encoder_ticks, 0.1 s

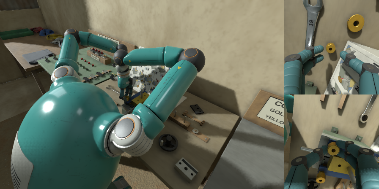R joints 143 37 -79 121 -67 80 -89, 295 46 959, 5 0 -100, 92 38 5, 15, tips 0 -15 145, 12 17 146, -12 17 146. L joints 136 85 -107 119 -74 76 71, 451 254 897, 0 0 -100, 97 26 0, 35, tips 0 27 145, 12 -25 146, -12 -25 147. Torso joints 377. Base. Camera -96 -437 1453, 58 54 -61, 69 -72 2
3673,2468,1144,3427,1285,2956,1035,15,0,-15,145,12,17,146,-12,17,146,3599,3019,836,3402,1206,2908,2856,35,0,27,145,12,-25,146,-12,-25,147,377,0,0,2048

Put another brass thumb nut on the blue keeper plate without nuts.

3703,2466,1110,3412,1314,2933,1311,0,0,0,139,12,5,141,-12,3,141,3600,3019,836,3401,1207,2908,2856,35,0,27,145,12,-26,146,-12,-26,146,376,0,0,2048
